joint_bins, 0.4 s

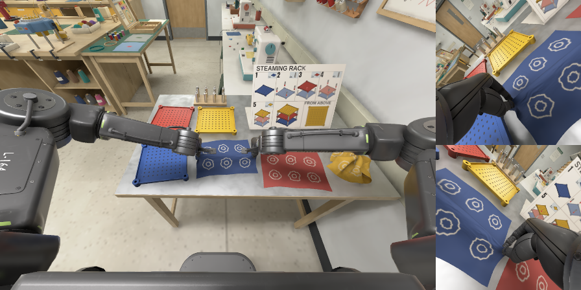R joints 89 45 -113 116 42 -63 88, 504 -146 51, -5 0 -100, 100 0 -5, 0, tips 11 35 103, 14 43 104, 6 38 53, -8 36 47, -18 35 43. L joints 96 30 -121 112 45 -63 101, 504 80 51, -4 0 -100, -100 0 4, 0, tips 12 -38 102, 14 -45 105, 5 -38 52, -9 -36 47, -18 -35 43. Torso joints 697. Base. Head 0 50. Camera 131 0 563, 64 0 -77, 0 -100 0

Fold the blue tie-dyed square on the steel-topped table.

142 130 131 128 162 125 111 0 128 128 128 128 128 128 128 128 128 128 128 128 128 128 128 140 131 135 128 163 127 108 0 129 127 128 128 128 128 128 128 128 128 128 128 128 128 128 129 128 128 128 128 128
